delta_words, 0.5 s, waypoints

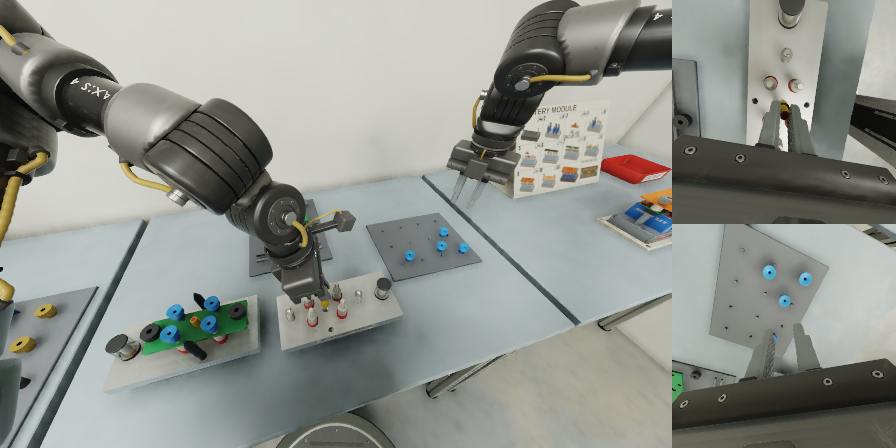R 290 309 411, 0 100 0, 77 0 -64, 24. L -23 369 218, 29 95 4, 14 0 -99, 10. Base. Head 1 43. Camera 1353, 0 68 73, 100 0 0

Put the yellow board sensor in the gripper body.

R right 0 tipaway 0 L down 7 near 1 tipaway 0 close 10 B500500499 E499500
